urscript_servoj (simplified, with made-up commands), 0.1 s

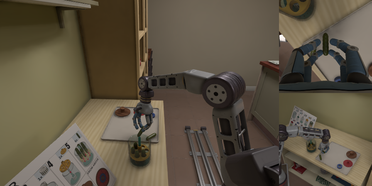R joints 1 13 95 12 74 -17, 817 39 73, -3 21 -98, 98 21 2, 23, tips 18 -20 147, 18 19 147, -18 16 150, -18 -15 149. Torso joints 175. Base. Camera 271 539 626, 68 -60 -42, -67 -74 -3
servoj([0.0245, 0.2305, 1.6622, 0.2155, 1.2880, -0.3023])
rq_move(208)
set_thumb([0.018, -0.020, 0.147])
set_index([0.018, 0.019, 0.147])
set_middle([-0.018, 0.016, 0.150])
set_ring([-0.018, -0.015, 0.149])
set_torso([0.175])
set_base([0.000, 0.000, 0.0000])

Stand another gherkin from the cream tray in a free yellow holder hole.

servoj([-0.0664, 0.1175, 1.7628, 0.0909, 1.2720, -0.2841])
set_thumb([0.018, -0.019, 0.147])
set_middle([-0.018, 0.011, 0.148])
set_ring([-0.018, -0.010, 0.148])
